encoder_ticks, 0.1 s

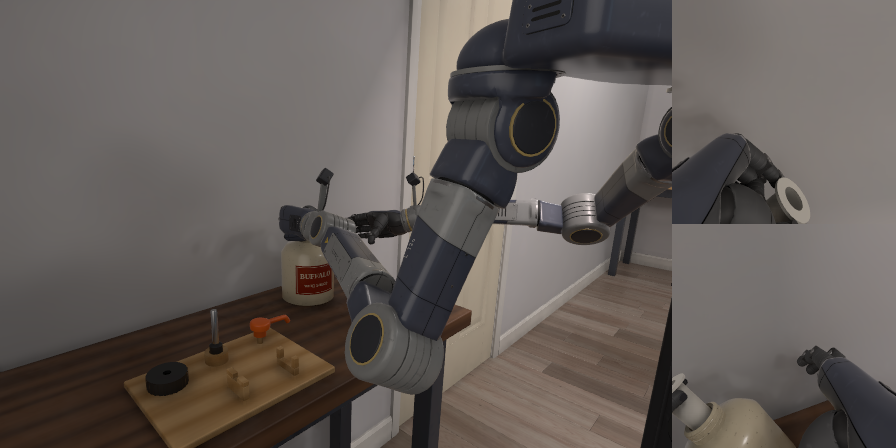R joints 6 50 -68 62 61 -17 59, 596 185 146, -5 91 -41, 100 5 0, 96, tips 15 -37 106, 21 130 107, 4 130 108, -13 131 104, -31 125 83. L joints -92 -29 93 101 8 -18 107, 591 302 213, 81 -57 -13, -57 -82 0, 12, tips 15 -27 124, 15 -63 125, 6 -45 62, -10 -43 56, -22 -42 51. Torso joints 575. Base. Camera -332 590 415, 91 -36 -23, -36 -93 1
2117,2621,1273,2751,2738,1858,2723,96,15,-37,106,21,130,107,4,130,108,-13,131,104,-31,125,83,1006,1715,3107,3192,2138,1847,3268,12,15,-27,124,15,-63,125,6,-45,62,-10,-43,56,-22,-42,51,575,0,0,2048

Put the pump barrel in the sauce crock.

2117,2621,1273,2751,2738,1858,2723,96,15,-37,106,21,130,106,4,130,108,-13,131,104,-31,126,84,1032,1741,3077,3154,2128,1897,3251,0,16,-38,122,16,-53,122,6,-45,62,-10,-43,56,-21,-41,51,575,0,0,2048
